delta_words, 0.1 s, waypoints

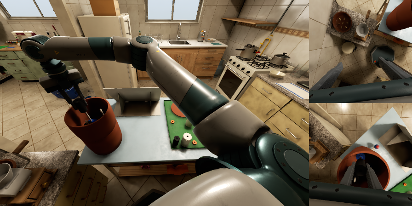R -372 362 371, 0 100 0, 75 0 66, 35. L -572 189 -62, 0 100 0, 86 0 51, 128. Base. Head -31 43. Camera 689, 0 68 73, 100 0 0

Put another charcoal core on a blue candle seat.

R down 30 tipaway 0 close 10 L right 0 tipaway 0 B500500500 E501500
